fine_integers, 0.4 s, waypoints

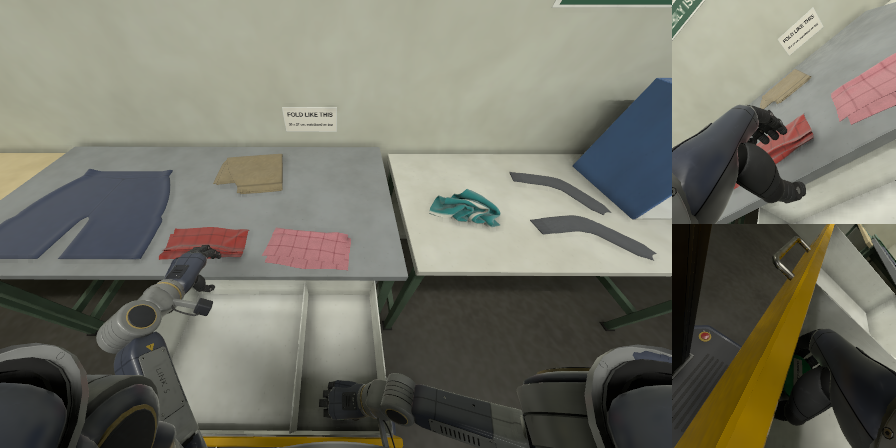R 116 -18 701, 0 0 -100, 0 100 0, 53, tips 15 13 124, 21 81 126, 4 82 125, -12 74 122, -28 77 109. L 407 341 935, 38 -1 -92, -92 -1 -38, 69, tips 15 -5 124, 21 -89 125, 4 -89 125, -13 -90 121, -27 -92 108. Base. Head 0 50. Camera 108 0 1493, 64 0 -76, 0 -100 0
11648,-1786,70062,19,31402,15,5275,1467,1346,12425,2065,8071,12553,400,8170,12542,-1245,7425,12159,-2763,7670,10932,40659,34051,93501,-20222,19986,-4160,6948,1486,-455,12444,2101,-8899,12538,410,-8907,12511,-1290,-8978,12150,-2743,-9184,10827,0,0,0,26,8700

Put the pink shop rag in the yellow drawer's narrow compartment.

11632,-1805,70049,15,31402,19,7233,1466,300,12426,2067,9036,12553,401,9022,12542,-1247,9026,12165,-2672,9040,10847,40657,34041,93502,-20228,19991,-4161,6961,1495,-491,12441,2096,-8938,12535,406,-8925,12513,-1282,-8925,12149,-2739,-9189,10857,-2,11,-2,28,8700
